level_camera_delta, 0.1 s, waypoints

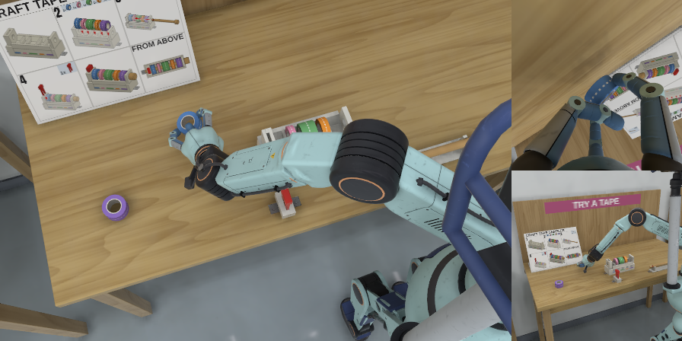R -142 1133 516, -30 63 71, -55 -73 41, 52, tips 0 28 102, 33 15 148, -33 15 148. Base. Camera 1189, 1 94 34, 100 -1 0

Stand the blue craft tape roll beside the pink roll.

R516477491505498474485t500500500i488497497m512498498 B500499500
